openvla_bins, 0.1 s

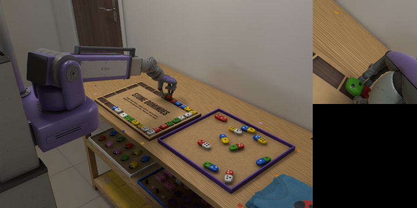R 54 -50 1794, 6 87 50, 80 -34 50, 24, tips 14 26 122, 23 65 123, 6 66 123, -8 29 64, -17 31 56. Base. Camera 883, -6 -87 -49

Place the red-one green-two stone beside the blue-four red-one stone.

128 129 129 128 128 128 25 128 128 128 128 128 128 128 128 128 128 128 128 128 128 128 128 128 128
